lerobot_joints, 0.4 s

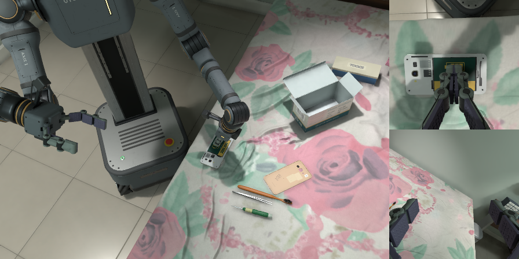R joints 39 4 107 56 -74 -56, 634 -60 560, 63 76 -13, 71 -50 50, 106. L joints 12 17 77 30 -105 42, 424 276 37, -25 -25 -94, -70 71 0, 0. Torso joints 554. Camera 1153 73 1204, -57 10 -82, 32 94 -11
{"right_j1.pos": 38.5, "right_j2.pos": 4.2, "right_j3.pos": 106.7, "right_j4.pos": 56.0, "right_j5.pos": -74.0, "right_j6.pos": -56.5, "right_grip.pos": 100, "left_j1.pos": 11.9, "left_j2.pos": 16.9, "left_j3.pos": 77.0, "left_j4.pos": 30.4, "left_j5.pos": -104.5, "left_j6.pos": 42.4, "left_grip.pos": 0, "t1.pos": 554.2}

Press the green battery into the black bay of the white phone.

{"right_j1.pos": 38.5, "right_j2.pos": 4.2, "right_j3.pos": 106.7, "right_j4.pos": 56.0, "right_j5.pos": -74.0, "right_j6.pos": -56.4, "right_grip.pos": 100, "left_j1.pos": 11.7, "left_j2.pos": 16.5, "left_j3.pos": 75.8, "left_j4.pos": 29.6, "left_j5.pos": -102.8, "left_j6.pos": 41.9, "left_grip.pos": 1, "t1.pos": 554.2}
